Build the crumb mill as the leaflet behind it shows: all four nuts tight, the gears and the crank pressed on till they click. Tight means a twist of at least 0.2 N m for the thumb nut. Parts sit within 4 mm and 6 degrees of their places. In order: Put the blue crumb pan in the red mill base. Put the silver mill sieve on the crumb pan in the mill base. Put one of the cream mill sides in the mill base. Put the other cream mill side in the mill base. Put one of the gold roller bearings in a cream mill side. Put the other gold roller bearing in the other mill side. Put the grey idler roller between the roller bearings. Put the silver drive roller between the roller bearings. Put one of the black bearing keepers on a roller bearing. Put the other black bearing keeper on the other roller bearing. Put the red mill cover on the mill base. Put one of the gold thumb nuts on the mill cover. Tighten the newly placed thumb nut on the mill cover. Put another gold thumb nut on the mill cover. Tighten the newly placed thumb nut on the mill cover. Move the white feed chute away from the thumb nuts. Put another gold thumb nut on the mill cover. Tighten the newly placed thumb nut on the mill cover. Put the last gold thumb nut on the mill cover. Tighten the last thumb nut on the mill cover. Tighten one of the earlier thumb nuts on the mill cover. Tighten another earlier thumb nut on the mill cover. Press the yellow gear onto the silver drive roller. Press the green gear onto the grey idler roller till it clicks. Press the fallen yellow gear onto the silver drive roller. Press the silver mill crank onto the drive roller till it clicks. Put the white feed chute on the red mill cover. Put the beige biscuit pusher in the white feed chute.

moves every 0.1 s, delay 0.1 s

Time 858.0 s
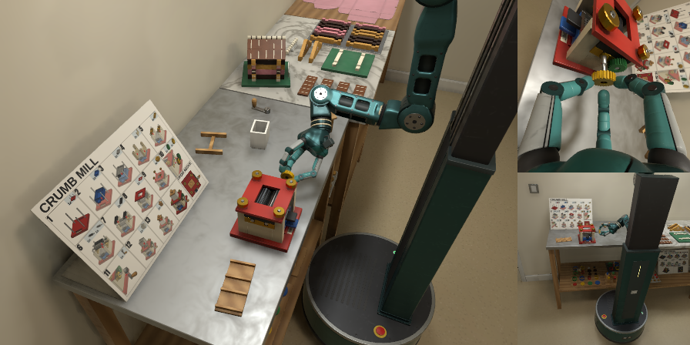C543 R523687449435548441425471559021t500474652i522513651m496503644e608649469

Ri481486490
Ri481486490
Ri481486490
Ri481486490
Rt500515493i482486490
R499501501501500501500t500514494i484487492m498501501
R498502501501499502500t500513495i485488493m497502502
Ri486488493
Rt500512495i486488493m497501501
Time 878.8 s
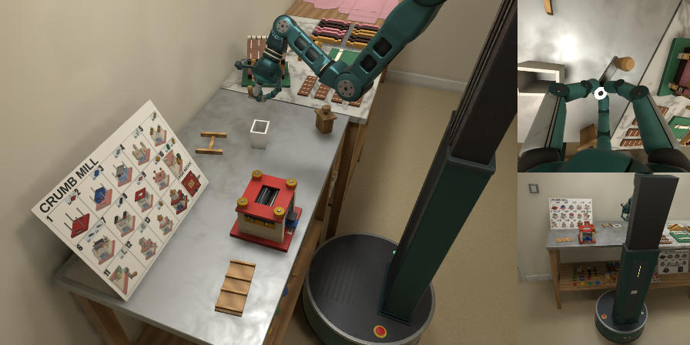C543 R503675530488597521554489583014t500483651i508504651m484509651e568642495

R496491461486511498500m518486488
R499494461485510498500m518486488
R501495462485510497500m518486489
R502497463484509497500m518486489
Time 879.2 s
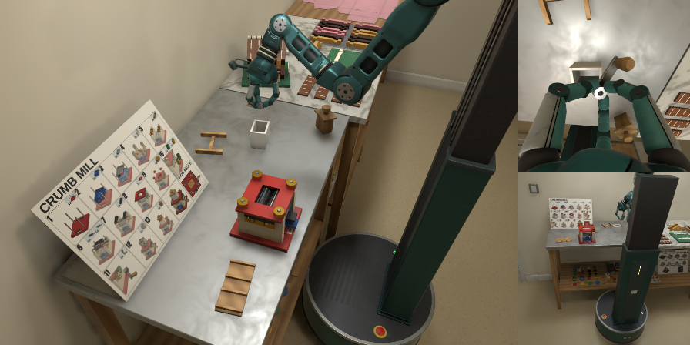C543 R502672512494600501567503574014t500483651i508504651m484509651e568642492

R503499465484509497500i484491490m518486489
R504500466484508497500t499516492m518486489
R505500467484508496500t499516492m518486489
R507502468484508496500t499516492m518486489
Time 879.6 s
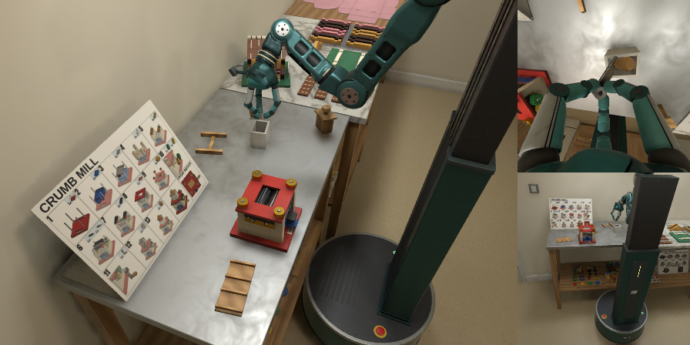C543 R504671496498598478577516562014t500483651i508505651m484509651e571644489

R508503469484507496500t499516492m518485488
R509504470484507496500t499516492m518485488
R509504472484507496500t499511495i491495495m512489493
R509505474484507495500t499511495m512489493
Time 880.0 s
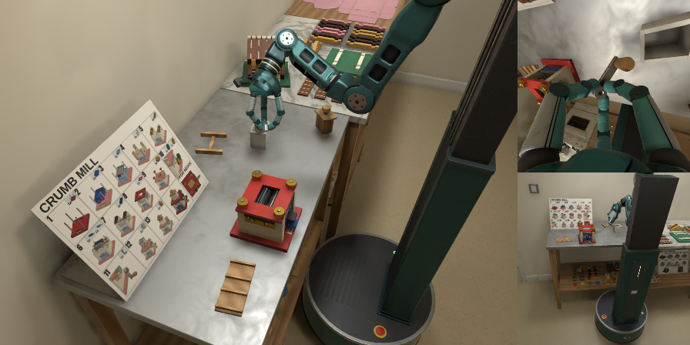C543 R507672482500590456584523549014t500483651i508505651m484509651e577646485

R510506475484508495500t499511495m512488493
R510506475484508495500t499511494m512488492
R511507477484508495500t499512494m512488492
R511508478485508495500t499512494m512488492
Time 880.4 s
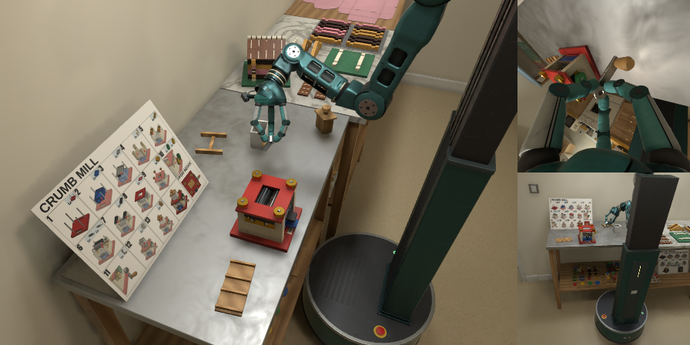C543 R512675469501574433592526530014t500483651i508505652m484510651e585648481

R512510479485509495500m512488492
R512511479485510495500m512488492
R512512481487510495500m512488492
R512514482488510494500t499512494m512488492
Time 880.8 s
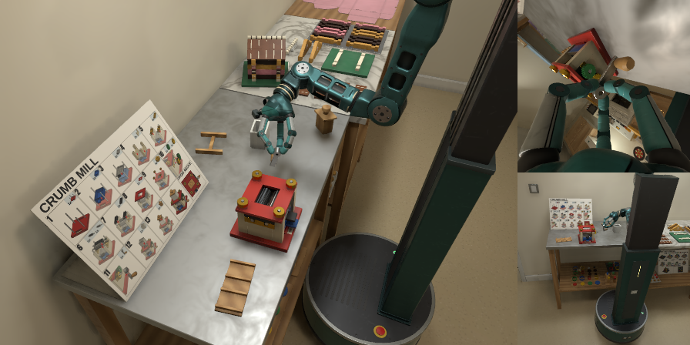C543 R517679459495559419597523511014t500483651i508505652m484510651e594650475

R512514483489509494500t499512494m512488492
R511513484491508495500t499512495i491495495m512488492
R509512486493507496500t499512495m512487492
R508511488495506496500t499512494i492495495m512487492
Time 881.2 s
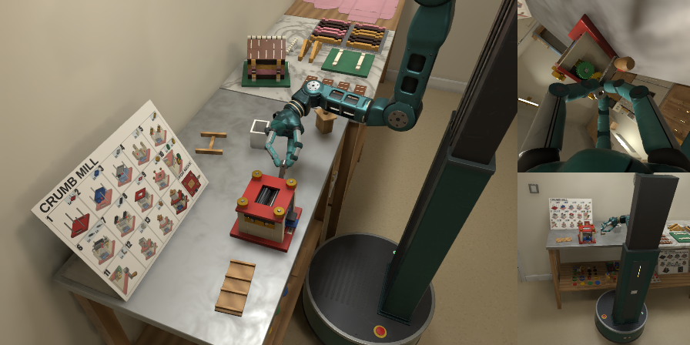C543 R521684453490548413599516498014t500483652i508505652m484509651e603650471

R505509488497505497500t499512494m512487492
R503507489498503498500t499512494m512487492
R501504494t499512494m512487492
R500501498t499512494m512487492
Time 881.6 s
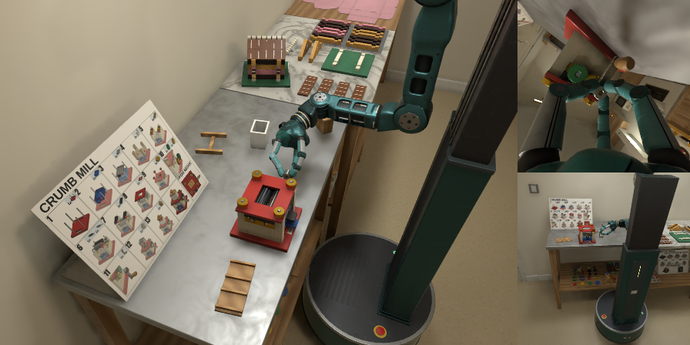C543 R523687448487544411599512491014t500483652i509505652m484509651e606649469

Rt499512494m512487492
Rt499512494m512487492
Rt499512494m512487492
Rt499512494m512487492
Rt499512494m512487492
Rt499512494m512487492
Rt499512494i492496496m512487492
R500500499499501500500t499512494m512487492
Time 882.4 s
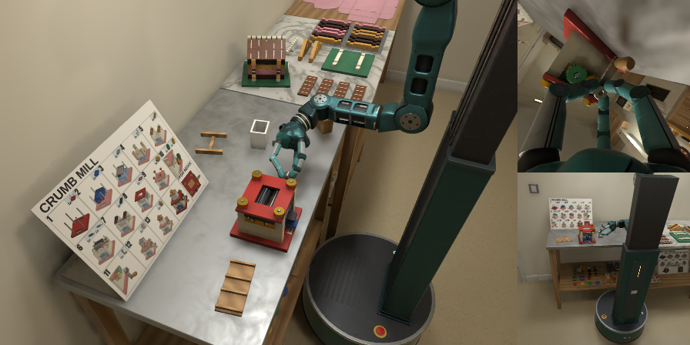C543 R523687448486544411599512491014t500483652i509505652m484509651e607649469

R499500498t499512494m512487492
R499500498t499512494m512487492
R499500498t499512494m512486492
Rt499512494m512486492
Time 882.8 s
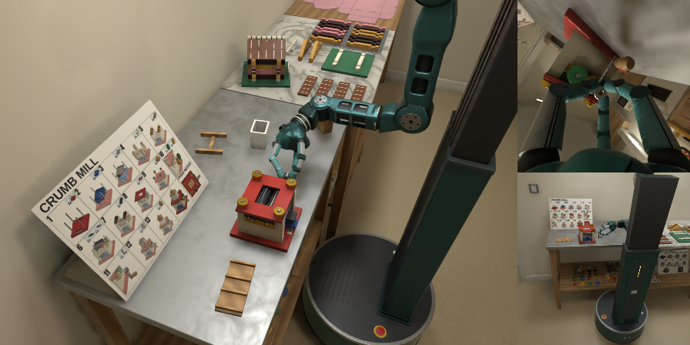C543 R523687447486544411599512490014t500483652i509505652m484509651e607649469

Rt499512494m512486492
Rt499512494m512486492
Rt499512494m512486492
Rt499512494i493496496m512486492
Rt499513494m512486492
Rt499513494m512486492
Rt499513494m513486492
Rt499513494m513486492
R501500501500501499500t499513494m513486492
R502500501501501499500t499513494m513486491
R501499500t499513494m513486491
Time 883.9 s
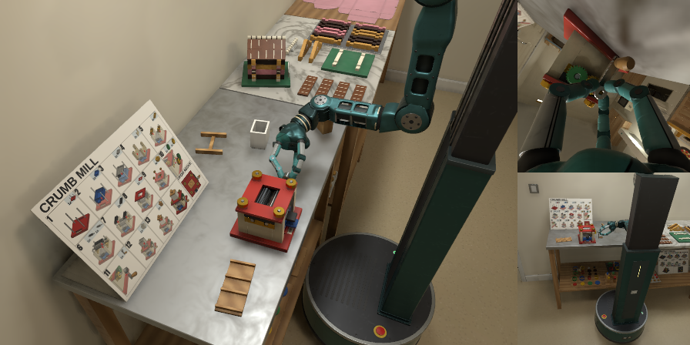C543 R523687447485544412599511489014t500483652i509505652m484510651e607649469

R499499499t499513494m513486491
R499500499t499513493m513486491
Rt499513493m513486491
Rt499513493m513486491
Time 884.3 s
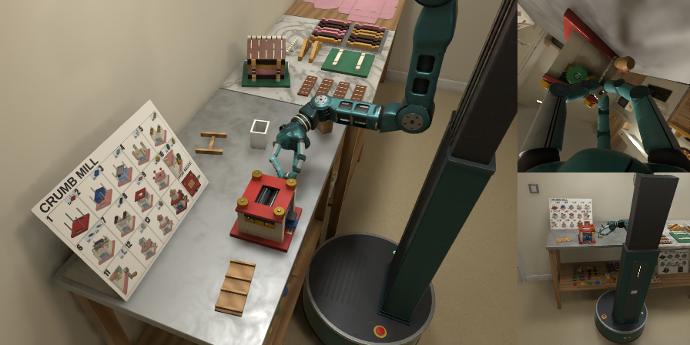C543 R523687447485545412599511489014t500483651i509505652m484509651e608649469

Rt499512494m513486491
Rt499512494m513485491
Rt499513494m513486491
Rt499513494m513486491
Rt499513494m513486491
Rt499513494m513486491
R499500499500500499500t499513494m513486491
R499500498t499513494m513486491
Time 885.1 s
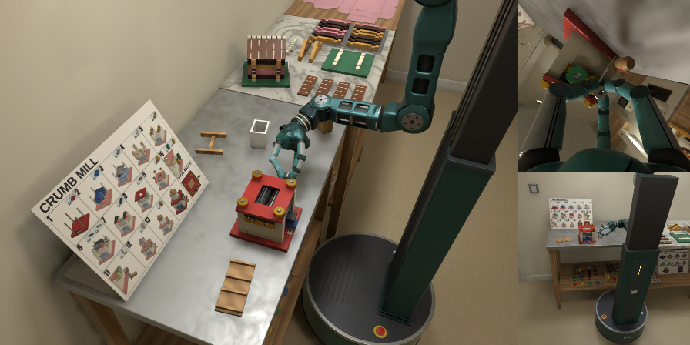C543 R523687447485545412599511489014t500483652i509505652m484509651e607649469

R499500498t499513493m513486491
R499500497t499513493m513486491
R499500497t499513494m513486491
R499500497t499512494m513485491
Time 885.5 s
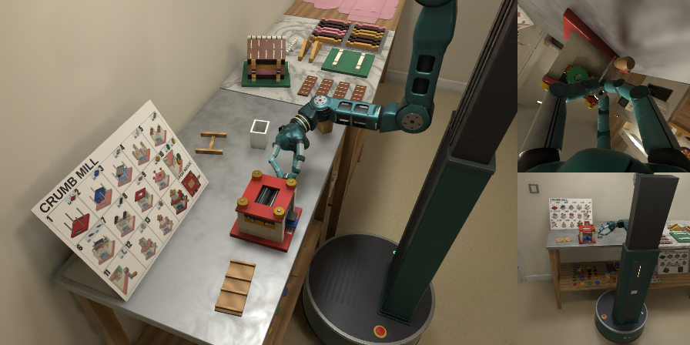C543 R522687446486545412599510489014t500483651i509505652m484509651e607649470

Rt499512494m513485491
Rt499513494m513486491
Rt499513494m513486491
Rt499513494m513486491
Rt499513494m513486491
Rt499513494m513486491
Rt499513494m513486491
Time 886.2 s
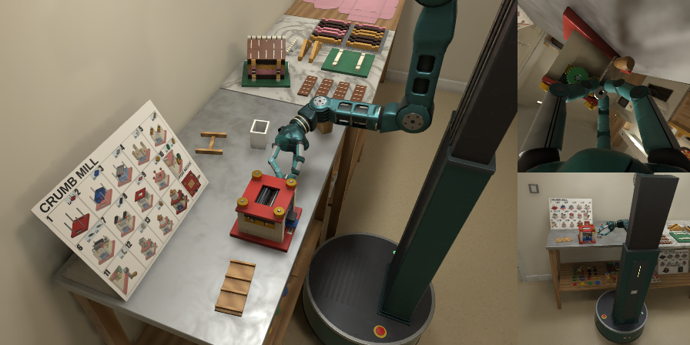C543 R522687445486545412599510489014t500483652i509505652m484509651e608649470

Rt499513494m513486491
Rt499515492i490495494m515484489
R499500498t499517491i487493492m517482487
R499500496t499517491m518482487
R499499496t499517491i487493492m518482487
R499499496t499517491m518482487
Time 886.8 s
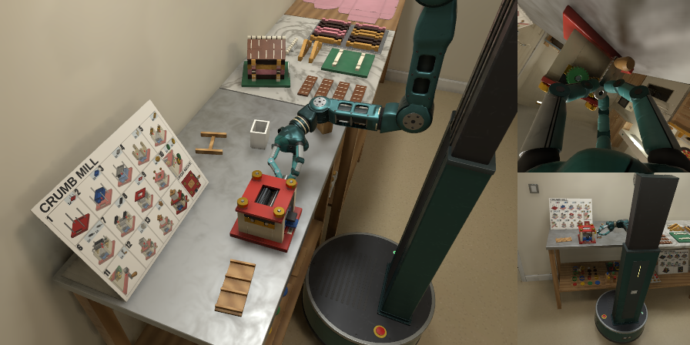C543 R522687444486545412599510489014t500483651i508505652m484509651e608649470

R498500496t499517490m518482486
R498500496t499517490m518482486
R499500496t499517490m518482486
R499500496t499517491m518482487
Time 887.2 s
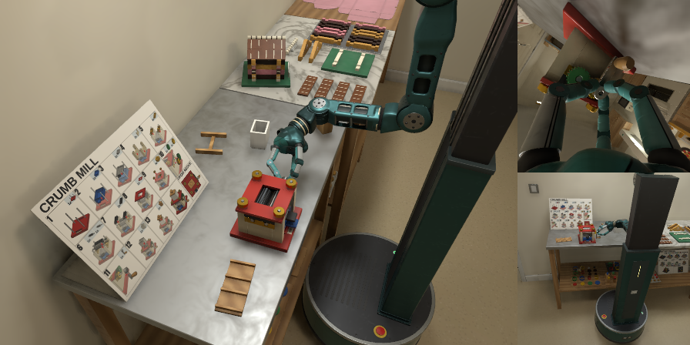C543 R521687442486545412599510489014t500483651i508505652m484509651e608649470

R499500496t499517491m518482487
R498500496t499520489i485491490m520481484
R498500495t499522488i482490488m523479482
R498499494t499524486i479488485m526478479
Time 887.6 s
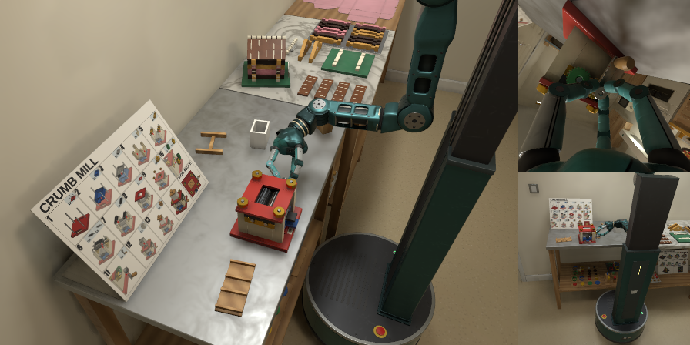C543 R521687441486545412599510489013t500483651i508505651m484509650e608649470

Rt499523486m524479481
Rt499522487m523479481
Rt499522487m523479481
Rt499522488m523479482
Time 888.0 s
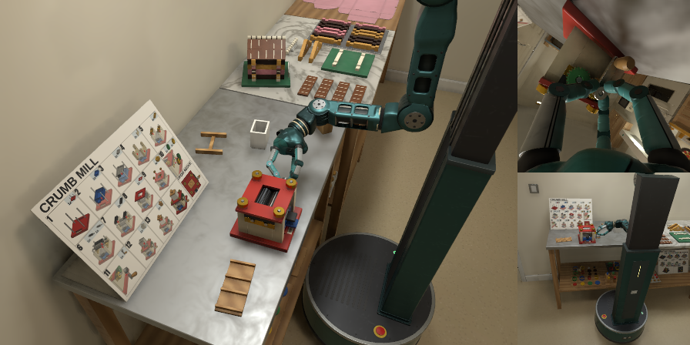C543 R521687441486545412599510489013t500483651i508505651m484509650e608649470

Rt499522488m523479482
Rt499522488m523479482
Rt499522488i480489486m523479482
R498499497t499522488m523479482
R499499498t499522487m523479482
R500499500t499522487m523479482
R501500502t499522487m523479482
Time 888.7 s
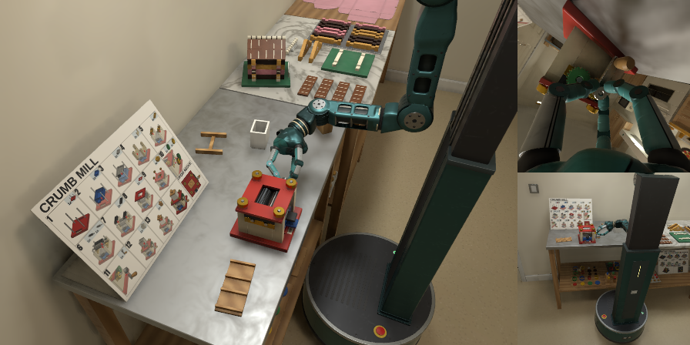C543 R521687441486545412599510489013t500483651i508505651m484509650e608649470

R501500503t499522487m523479482
R501500505t499518491i487493492m518481487
R502499506t499517491i489494493m516482488
R502499505t499518491m518481487
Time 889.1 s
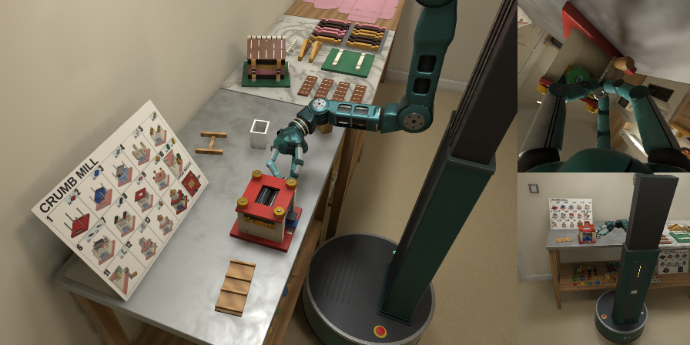C543 R521688443486545412599510489013t500483651i508505651m484509651e608649470

Rt499520489i486492491m520480484
R501500502t499518490i489494493m518481486
Rt499518490m518481486
R500500500t499518490m518481486
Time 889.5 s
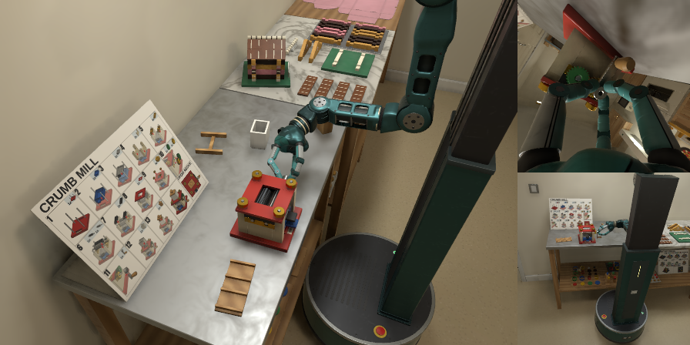C543 R522687444486545412599510489013t500483651i508505651m484509651e608649470

Rt499518490m518481486
Rt499518490i490494494m518481486
Rt499518490m518480486
Rt499518490m518480486
R500500501t499518490m518480486
Rt499518490m518480486
Rt499518490m518480486
Rt499518490m518480486
Rt499518490m518480486
Rt499518490m518480486
R500499499t499518490m518480486
R499499497t499518490m518480486
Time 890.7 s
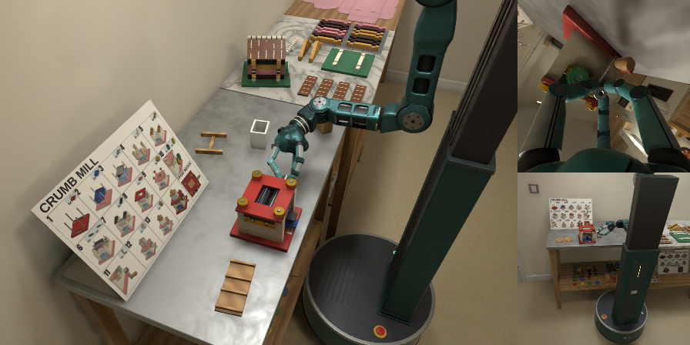C543 R522687444486545412599510489013t500483651i508505651m484509651e608649470

R499500496t499518490m518480486
R499500496t499518490m518480486
R499500496t499518490m518480486
R498500496t499518490m518480486
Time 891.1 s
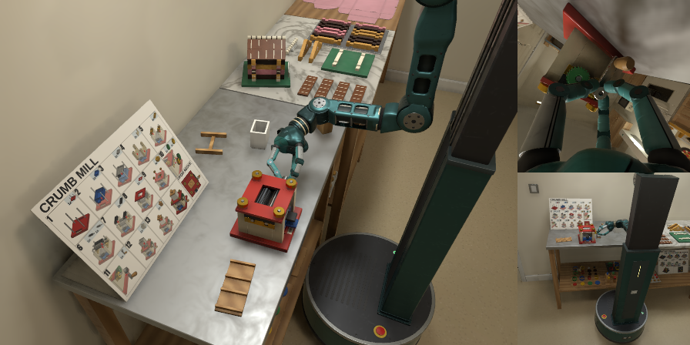C543 R521687442486545412599510489014t500483651i508505652m484509651e608649470

R498500496t499518490m518480486
R498500495t499518490m518480486
R498500495t499520489i487492492m521479484
R498499494t499522487i484491489m523478481
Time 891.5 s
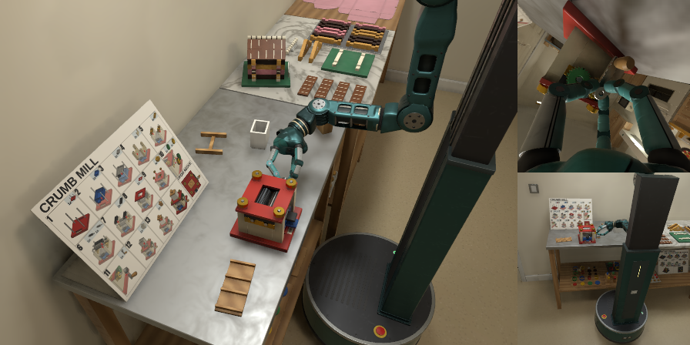C543 R521687441486545412599510489014t500483651i508505652m484509650e608649470

Rt499524486i481489487m525477480
Rt498522488m523478482
Rt498522487m523478482
Rt498522487m523478482
Rt498522487m523478482
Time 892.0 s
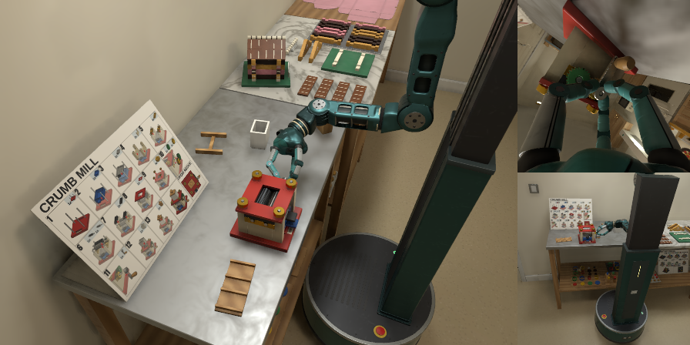C543 R521687441486545412599510489013t500483651i508505651m484509650e608649470

Rt498522487m523478481
Rt498522487m523478481
R499499497t498522488m523478482
R499499499t498522487m523478482
R500500500t498522488m523478482
R501500502t498522488m523478482
R502499503t498522488i482490488m523477482
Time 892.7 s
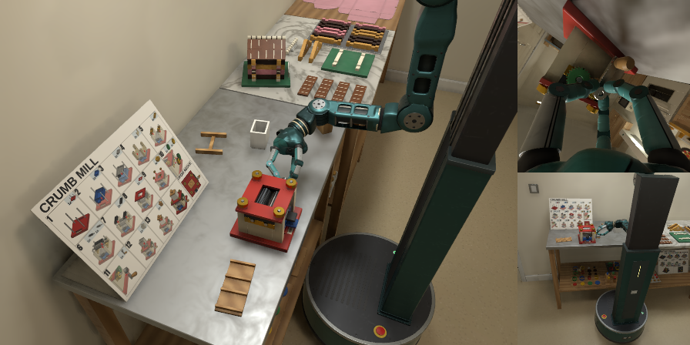C543 R521687441486545412599510489013t500483651i508505651m484509650e608649470

R502499505t498521488i485492490m521478483
R502500506t499517491i490494494m517481487
R501500505t499518490m517480486
R501499504t499518490m518480486
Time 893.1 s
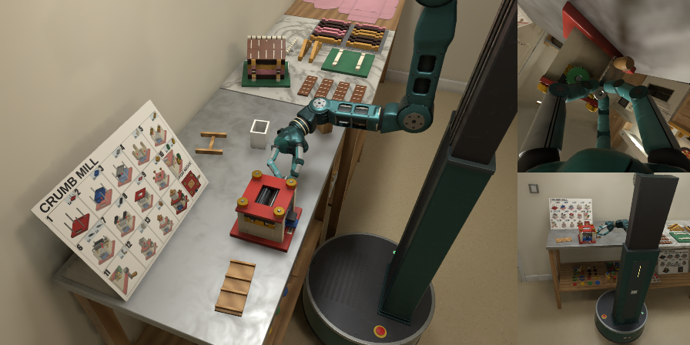C543 R522687443486545412599510489013t500483651i508505651m484509651e608649470

Rt499518490m518480486
Rt499518490i490494494m518480486
Rt499518490m518480486
Rt499518490m518480486
Rt499518490m518480486
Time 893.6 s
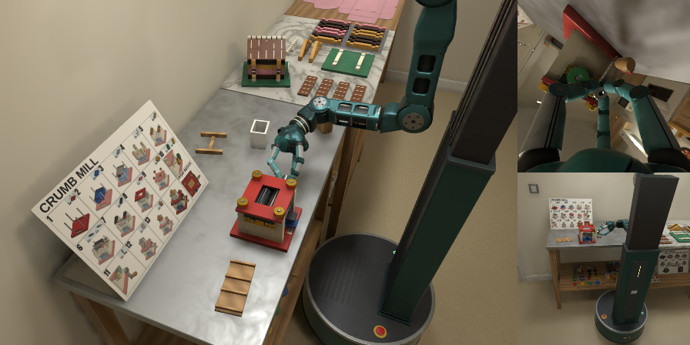C543 R522687444486545412599510489013t500483651i508505651m484509651e608649470

Rt499518490m518480486
Rt499518490m518480486
R501500501t499518490m518480486
Rt499518490m518480486
Rt499518490m518480486
Rt499518490m518480486
Rt499518490m518480486
Rt499518490m518480486
R499500498t499518490m518480486
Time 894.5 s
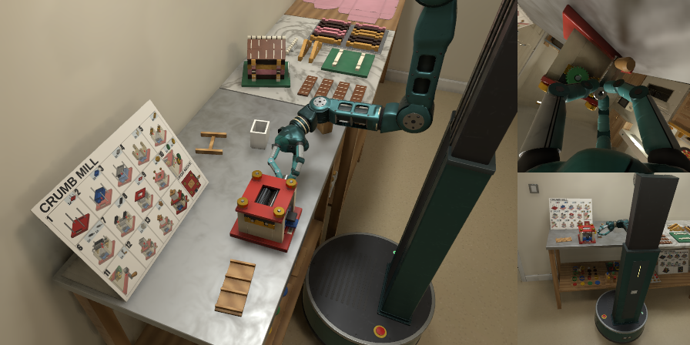C543 R522687444486545412599510489013t500483651i508505651m484509651e608649470

R499500497t498518490m518480486
R499500496t498518490m518480486
R498500496t498518490m518480486
R498499496t499518490m518480486
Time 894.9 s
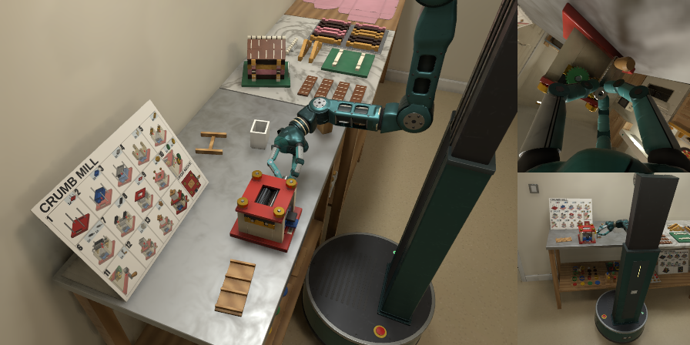C543 R521688442486545412599510489013t500483651i508505652m484509651e608649470

R499499496t499518491m518480487
R499500496t499518491m518480487
R498500496t499518491m518480487
R498500495t498520489i487492492m520479484
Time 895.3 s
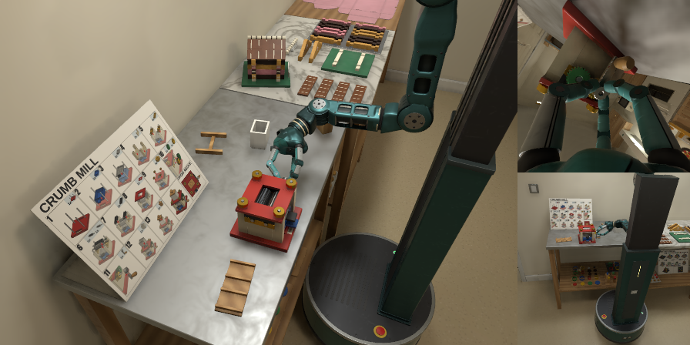C543 R521687441486545412599510489014t500483651i508505652m484509651e608649470

R498499494t498523487i484490489m523478481
Rt498525485i481489486m525477479
Rt498522487m523478482
Rt498522487i481489487m522478482
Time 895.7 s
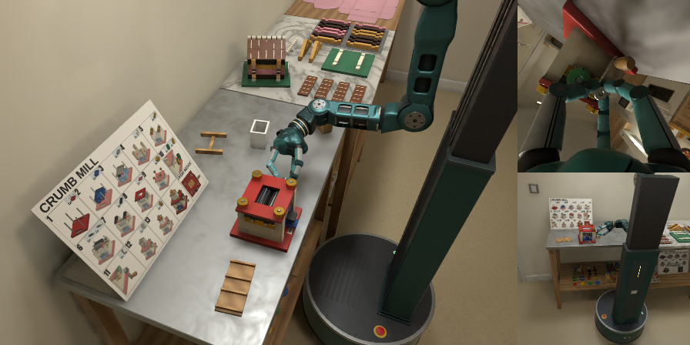C543 R521687441486545412599510489013t500483651i508505651m484509650e608649470

Rt498522487m522478482
R498499495t498522487i482489487m522478482
Rt498522487m522478482
Rt498522487m522478482
R499499497t498522487m522478482
R499499499t498522487m522478482
R500500500t498522487m522478482
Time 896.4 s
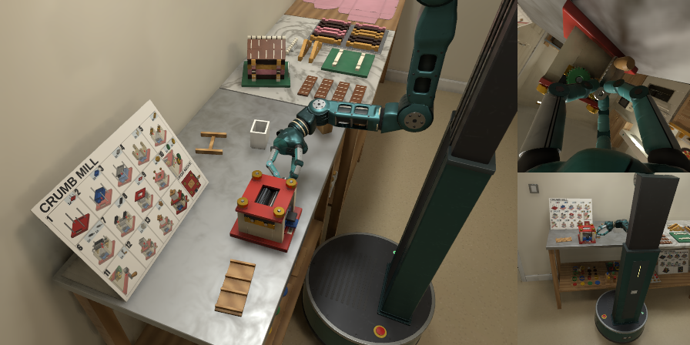C543 R521687441486545412599510489013t500483651i508505651m484509650e608649470

R501500502t498522487m522478482
R501499504t498522487m522478482
R502499505t498520489i485491490m520479485
R502500505t498515492i490494494m514482489
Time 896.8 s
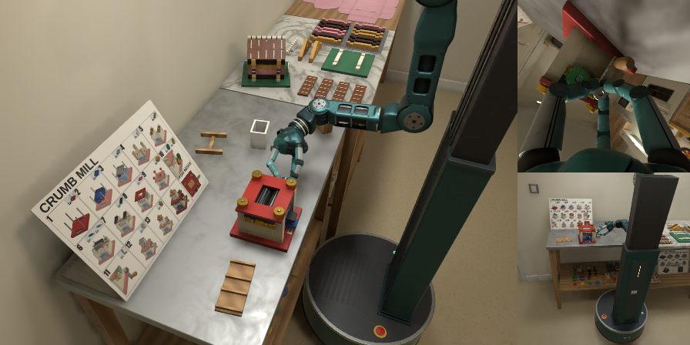C543 R521687442486545412599510489013t500483651i508505651m484509650e608649470

R502500505t498517491i489493493m518480487
Rt498522488i486492491m522478483
Rt498521489i487492492m520479484
Rt498518491i490494494m517480487
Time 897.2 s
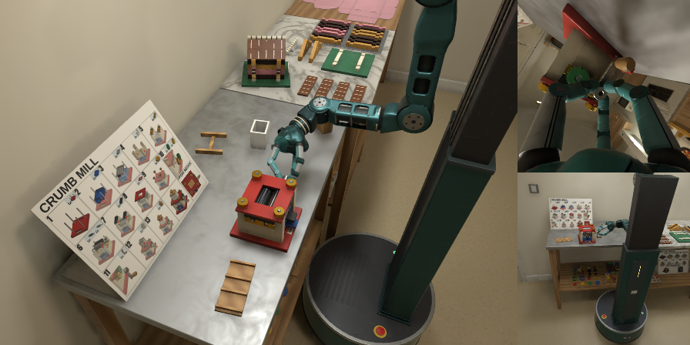C543 R522687444486545412599510489013t500483651i508504651m484509651e608649470

R500500500t498518490m517480486
Rt498518490m517480486
Rt498518490m517480487
Rt498518490m517480487
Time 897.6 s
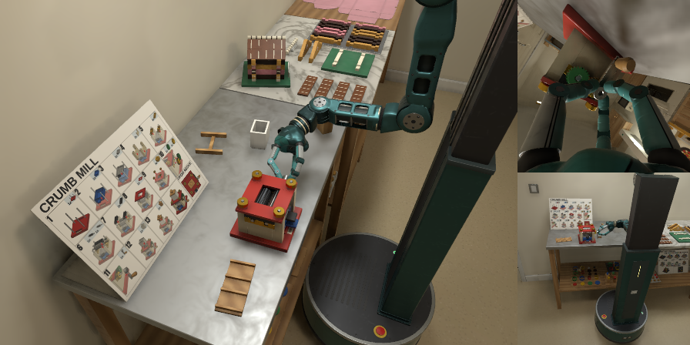C543 R522687444486545412599510489013t500483651i508505651m484509651e608649470

R501500502t498518490m517480487
R501500504t498518490m517480486
R502500505t498518490m517480486
R502500504t498518490m517480486
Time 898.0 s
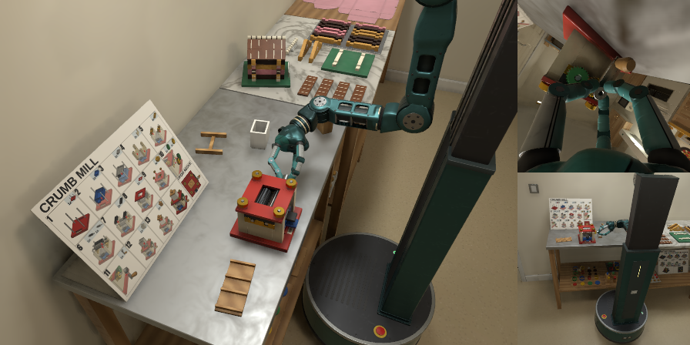C543 R522687445486545412599510489013t500483651i508505651m484509651e608649470

R502500504t498518490m517480487
R501500504t498518490m517480487
R501500503t498518490m517480486
Rt498518490m517480486
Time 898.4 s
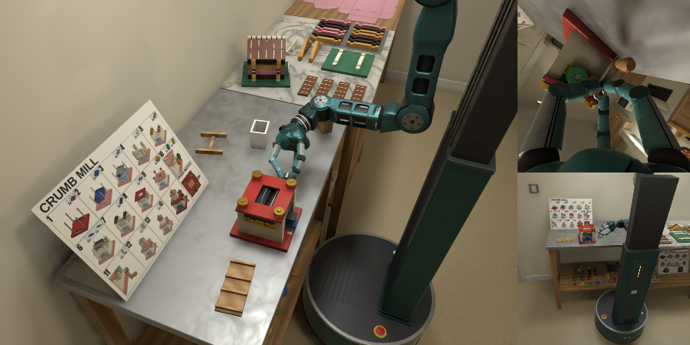C543 R523687447486545412599510489013t500483651i508505651m484509651e607649469

Rt498518490m517480486
Rt498518490m517480486
Rt498518490m517480486
Rt498518490m517480486
Rt498518490m517480486
Rt498518490m517480486
Rt498518490i491494494m517480486
R500500501500500501500t498518490m517480486
R500500502500501502500t498518490m517480486
R501500502500501503500t498518490m517480486
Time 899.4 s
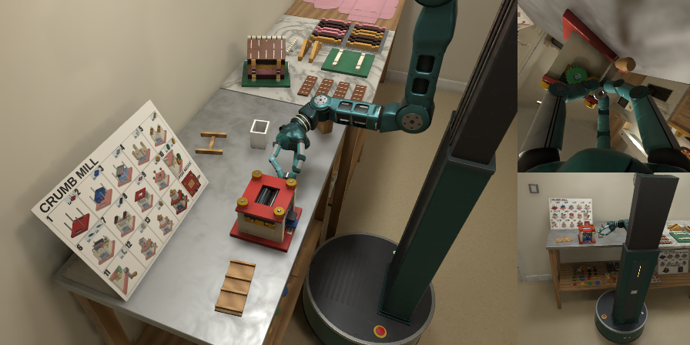C543 R523688447485545412599511489013t500483651i508505651m484509651e608649469

Rt498518490m517480486
Rt498518490m517480486
R499500499t498518490m517480486
R499500498t498518490m517480486
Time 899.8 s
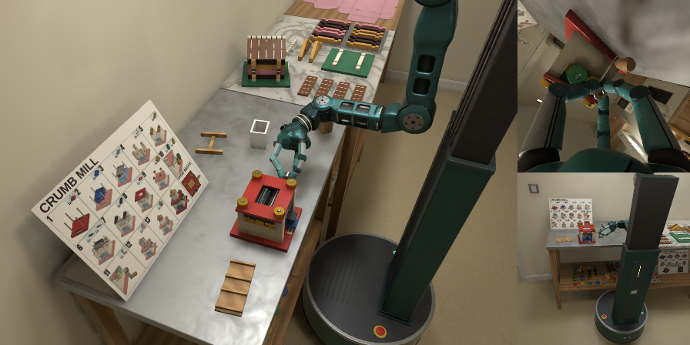C543 R523688447484544412598514488013t500483651i508505651m484509651e608649469

Rt498518490m517480486
Rt498518490m517480486
Rt498518490m517480486
Rt498518490m517480486
Rt498518490m517480486
Rt498518490m517480486
Rt498518490m517480486
Rt498518490m517480486
R500500500501501501500t498518490m517480486
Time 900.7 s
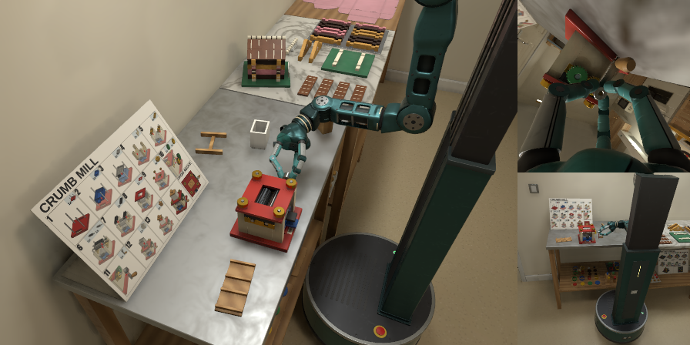C543 R523688447484544412598514489013t500483651i508505651m484509651e608649469

R500500499t498518490m517480486
R500500497t498518490m517480486
R499500497t498518490m517480486
R499500497t498518490m517480486
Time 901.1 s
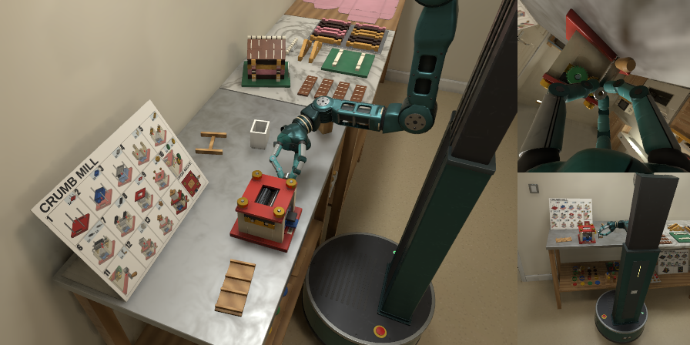C543 R523688446482545412598515488013t500483651i508505651m484509651e609649469

R499500497t498518490m517480486
Rt498518490m517480486
Rt498518490m517480486
R500500499t498518490m517480486
Rt498518490m517481486
Rt498518490m517481486
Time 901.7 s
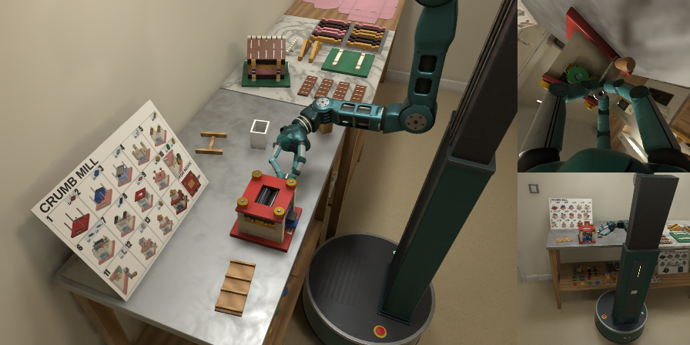C543 R522688445482545412598514488013t500483651i508505651m484509650e609649469

Rt498518490m517481486
Rt498518490m517481487
Rt498518490m517481487
Rt498518490m517481487
R499500498t498518490m517481487
R499500497t498518490m517481487
R498500496t498518490m517481487
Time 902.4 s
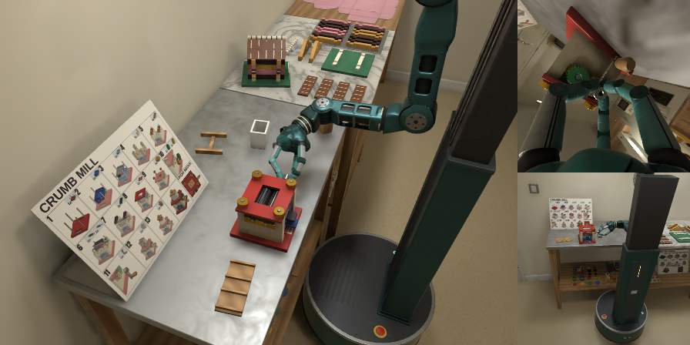C543 R522688444482545412598514488013t500483651i508505651m484509650e609649469

R498500496t498518490m517481487
R498500496t498518490m517481487
R499500496t498518490m517481487
R499500496t498518490m517481487
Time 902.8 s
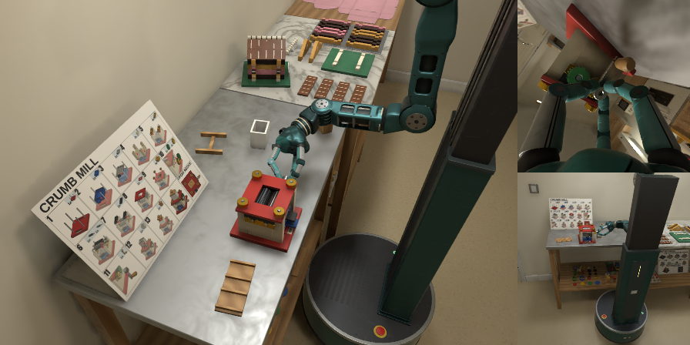C543 R522688443483545412598514488013t500483651i508505651m484509650e609649469

R498500496t498518490m517481487
R498500496t499518490m517481487
R498499496t499518490m517481487
R498500495t498520489i487492492m520479485
